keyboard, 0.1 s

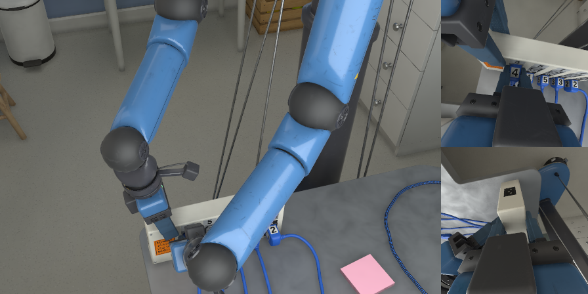R -102 838 637, 24 97 7, -28 0 96, 45. L -55 860 606, -20 69 69, 96 0 28, 21. Base. Camera 938, 0 70 71, 100 0 0

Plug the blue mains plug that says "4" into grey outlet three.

R> x10 L> z15
